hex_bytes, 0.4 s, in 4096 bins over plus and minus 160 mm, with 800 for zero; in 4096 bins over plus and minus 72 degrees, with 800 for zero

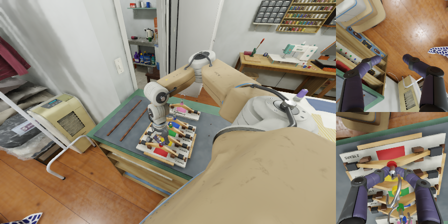R -37 530 328, 0 100 0, -82 0 58, 5, tips 0 -10 145, 0 12 146. L -434 420 -30, 0 100 -1, -91 0 -42, 41, tips 0 29 146, 0 -29 146. Base. Head -48 43. Camera 648, 0 68 73, 100 0 0

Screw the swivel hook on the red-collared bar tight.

8028017F4800800800DFC800625909800A819AF800800800800800800AC3800800800800800800800800800800800
